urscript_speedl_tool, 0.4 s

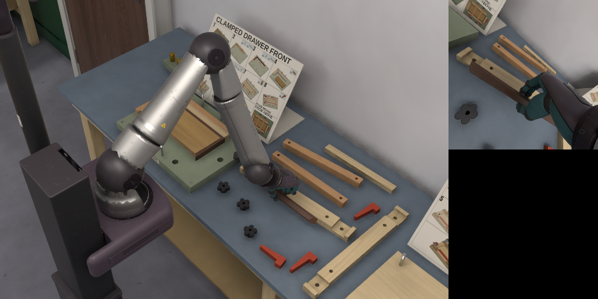R 158 1359 1156, 0 100 0, 71 0 70, 9, tips 15 34 123, 23 58 124, 6 58 124, -10 42 56, -22 41 51. Base. Camera 1440, 0 71 70, 100 0 0

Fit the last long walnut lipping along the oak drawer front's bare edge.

speedl(in_tool([0.149, -0.017, -0.084, 0.01, 0.01, -1.04]), a=5)
rq_move(254)
set_thumb([0.000, 0.000, 0.000])
set_index([0.000, 0.000, 0.000])
set_middle([0.000, 0.000, 0.000])
set_ring([0.000, 0.004, -0.001])
set_little([0.000, 0.000, 0.000])
set_base([0.000, 0.000, 0.000])
